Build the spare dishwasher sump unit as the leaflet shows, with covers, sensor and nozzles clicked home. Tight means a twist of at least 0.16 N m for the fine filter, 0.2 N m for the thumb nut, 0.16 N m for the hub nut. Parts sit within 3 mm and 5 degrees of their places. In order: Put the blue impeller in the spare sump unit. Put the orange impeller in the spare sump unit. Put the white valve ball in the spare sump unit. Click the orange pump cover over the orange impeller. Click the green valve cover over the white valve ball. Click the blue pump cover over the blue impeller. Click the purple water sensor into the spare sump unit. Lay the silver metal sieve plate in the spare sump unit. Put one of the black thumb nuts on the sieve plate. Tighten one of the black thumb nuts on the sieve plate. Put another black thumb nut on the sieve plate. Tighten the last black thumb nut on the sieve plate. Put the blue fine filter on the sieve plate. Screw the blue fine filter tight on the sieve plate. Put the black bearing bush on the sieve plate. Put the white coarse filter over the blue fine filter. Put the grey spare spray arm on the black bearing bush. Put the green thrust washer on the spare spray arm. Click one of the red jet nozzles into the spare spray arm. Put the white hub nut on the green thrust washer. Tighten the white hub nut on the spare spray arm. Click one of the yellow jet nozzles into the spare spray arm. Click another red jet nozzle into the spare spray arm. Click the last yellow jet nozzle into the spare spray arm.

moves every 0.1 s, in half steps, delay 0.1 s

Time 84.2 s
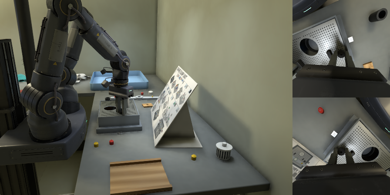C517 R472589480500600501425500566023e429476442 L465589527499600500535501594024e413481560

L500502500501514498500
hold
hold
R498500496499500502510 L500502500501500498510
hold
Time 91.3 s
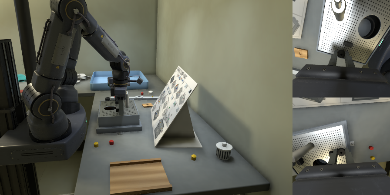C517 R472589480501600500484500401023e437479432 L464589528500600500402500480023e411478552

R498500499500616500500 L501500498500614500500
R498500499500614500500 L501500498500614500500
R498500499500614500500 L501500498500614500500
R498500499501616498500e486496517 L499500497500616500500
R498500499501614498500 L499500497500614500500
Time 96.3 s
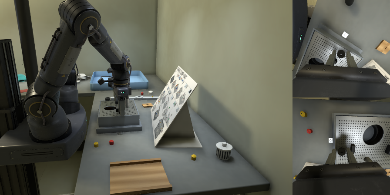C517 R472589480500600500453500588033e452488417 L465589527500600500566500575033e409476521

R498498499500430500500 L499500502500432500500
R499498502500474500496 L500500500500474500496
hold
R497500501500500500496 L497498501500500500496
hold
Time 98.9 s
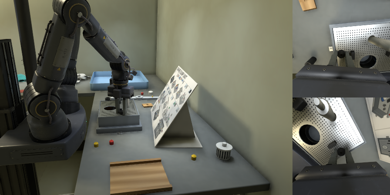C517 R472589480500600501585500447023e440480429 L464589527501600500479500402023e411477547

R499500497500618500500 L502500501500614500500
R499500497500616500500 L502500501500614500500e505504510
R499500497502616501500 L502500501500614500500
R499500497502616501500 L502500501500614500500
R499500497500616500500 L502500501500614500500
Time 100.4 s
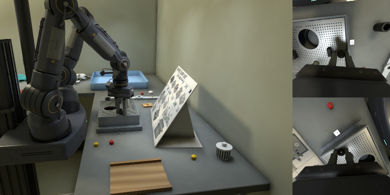C517 R472589480500600500415500553023e424476450 L465589527500600500521500598023e414481560

hold
L500500500500504500500
hold
hold
R499498497500500500510 L500500500500498500510
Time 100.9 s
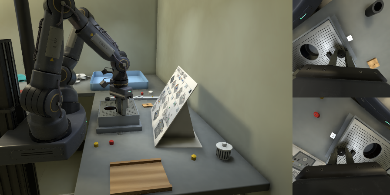C517 R472589480500600500428500570023e423477452 L465589527500600500541500591023e414482561

hold
hold
hold
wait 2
R498500499500494500500e497502508 L496498500500492500500
R498500499498454499500e498500506 L496498500500454500500
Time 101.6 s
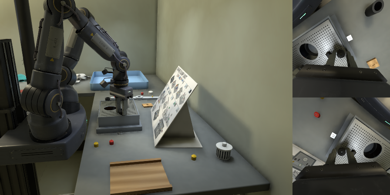C517 R473589480500600500427500569033e423477452 L465589527500600500539500592033e414482561

R497500501498410499500 L498498499501412498500
R498498499500392500500 L498498499501392498500
R499498497502386501500 L498498499500386500500
R498498499500386500500 L497498501500384500500e495492478
R497500501500386500500 L497500501500384500500
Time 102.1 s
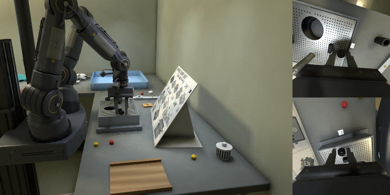C517 R473589480500600500401500483033e427476445 L465589528500600500449500586033e413480557

R497500501500384500500 L498500499500384500500
R498498499500386500500 L498500499500386500500
R498498499500386500500 L497498501500386500500
R498498499500386500500 L497498501500386500500
R498500499500386500500 L497498501500386500500
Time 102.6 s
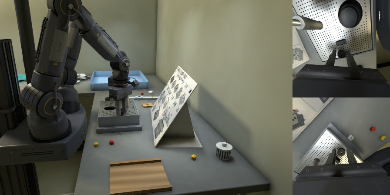C517 R472589480501600500465500406033e433477438 L465589528500600499400500500033e412478553

R498500499500384500500 L497500498500384500500
R498500499500384500500 L497500498500384500500
R498498499500386500500 L497498498502384501500
R498498499500388500500 L498498499502386501500
R498498499500384500500 L498498499500384500500
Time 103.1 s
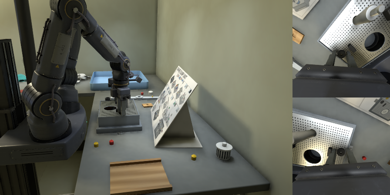C517 R473589480500600500565500424033e438479431 L464589527500600500452500413033e411477548

R498500499500386500500 L498500499500386500500e496494473
R497500501500386500500 L497500498500386500500
R497500501500386500500 L499498497500386500500
R498498499500384500500 L498498499500384500500
R498498499500384500500 L498498499501384498500
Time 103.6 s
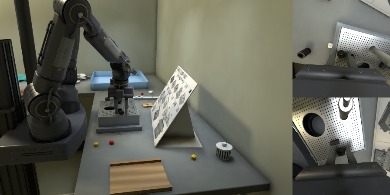C517 R472589480499600500599501517033e443481426 L465589527500600500551500414033e410476541

R498498499501384498500 L498500499501384498500
R498500499501384498500 L498500499500384500500
R498500499498384499500 L498498499500384500500e499498457
R497500501498386499500 L500498500500386500500
R497498501500386500500 L500500500500386500500
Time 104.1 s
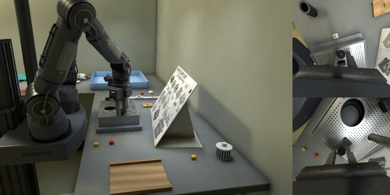C517 R472589480500600500535500594033e447484422 L465589527500600500600500501033e410475532

R498500499500384500500 L500500500500384500500
R500500500500386500500 L498498499500386500500
R498500499500384500500 L498498499500384500500
R497498501500392500467 L497500501500392500467
R497498501500432500500 L499500502501434498500
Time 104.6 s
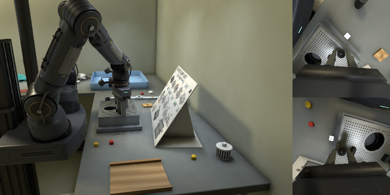C517 R472589480500600500437500578033e453488417 L465589527500600500550501586033e409476519

L499498502501474498500
R499500502500496500500
hold
R501498498
R501498498500508500500 L499498502500510500500
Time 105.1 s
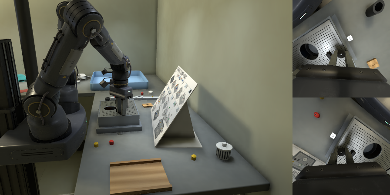C517 R472589480500600500428500570023e453489417 L465589527500600500540500592023e409476517

R501500498500548500500 L497498501500548500500
R501500498500590500500 L497498501500590500500
R501500498500612500500 L497498501500610500500
R501500498500618500500 L497498501500614500500
R501500498500616500500 L497498501500614500500
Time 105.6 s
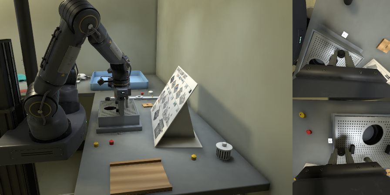C517 R472589480500600500504500600023e450486420 L465589527500600500595500531023e410475527

R501500498500616500500 L497498501500614500500
R501500498500618500500 L499498502500616500500
R501500498500618500500 L499498502500616500500
R499500497500618500500 L499498502500616500500
R499500497500620500500 L499498502500618500500
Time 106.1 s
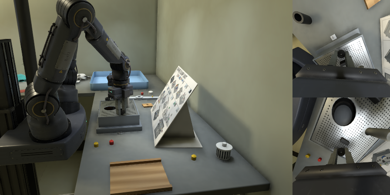C517 R472589480500600500583500556023e445483425 L464590527500600500581500441023e410475538

R499500497500618500500 L499498502500616500500
R499500497500616500500 L501498503500614500500
R499500497500618500500 L501498503500614500500
R499500497500616500500 L501498503500614500500
R499500497500616500500 L502498501500616500500
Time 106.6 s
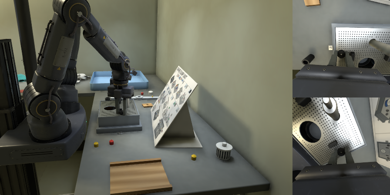C517 R472589480500600500590500456023e440480429 L464590527500600500489500401023e411476546

R499500497500618500500 L502498501500616500500
R499500497500620500500 L502498501500616500500
R499500497500616500500 L502498501500616500500
R499500497500616500500 L502498501500616500500
R499500497500616500500 L502498501500616500500
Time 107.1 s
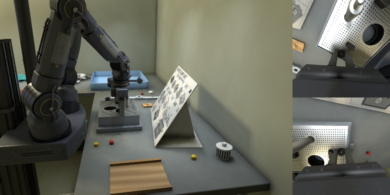C517 R472590480500600500495500400023e436478435 L464590528500600500405500470023e412478552

R499500497501616498500 L503498499500616500500e505504510
R499500497501614498500 L501498498500614500500
R498500499500614500500 L501498498500614500500
R498500499501614498500 L501498498500614500500
R498500499501616498500 L501498498500616500500
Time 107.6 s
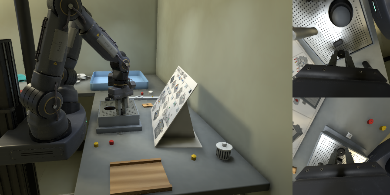C517 R472590480500600500416500446023e431477441 L465590528500600500420500560023e413479555

R498500499501612498500 L501498498500614500500
R498500499501614498500 L499498497500616500500
R500500500500614500500 L498498499500614500500
R501500498500602500500 L498498499500600500500
R501500498501586498500 L498498499500586500500
